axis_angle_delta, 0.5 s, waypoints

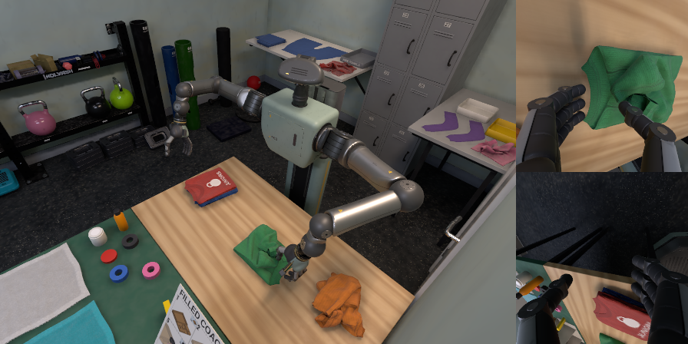R 416 -456 900, 38 17 -91, -93 7 -37, 89, tips 0 -54 145, 23 52 147, 0 52 147, -23 53 147. L 483 334 852, 0 -36 -93, -4 -93 36, 49, tips 0 34 145, 23 -33 147, 0 -33 147, -23 -33 147. Base. Camera 994 647 1824, -55 -51 -66, -70 71 3

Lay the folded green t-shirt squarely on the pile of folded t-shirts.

right position: 0.0 -0.1 0.0; rotation: -0.42 0.90 -0.16 0.4; gripper: 9.0; thumb: 0.0 0.0 0.0; index: 0.0 0.0 0.0; middle: 0.0 0.0 0.0; ring: 0.0 0.0 0.0
left position: 0.3 3.5 1.6; rotation: 1.00 0.03 0.00 8.5; gripper: 5.0; thumb: 0.0 0.1 0.0; index: 0.0 0.0 0.0; middle: 0.0 0.0 0.0; ring: 0.0 0.0 0.0
base: 0.0 0.0 0.0
